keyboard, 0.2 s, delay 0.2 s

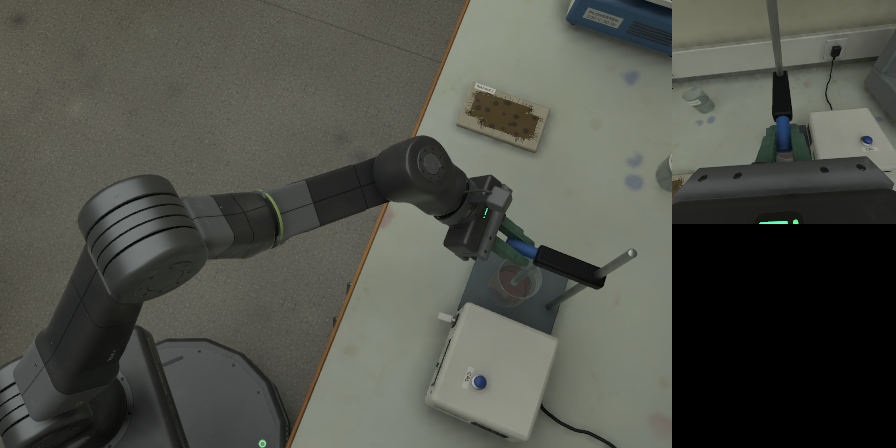R 273 895 267, 76 57 -32, -39 0 -92, 17. Camera 2005, 0 95 33, 100 0 0

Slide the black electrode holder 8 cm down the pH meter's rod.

> a3 r1 w1 z26
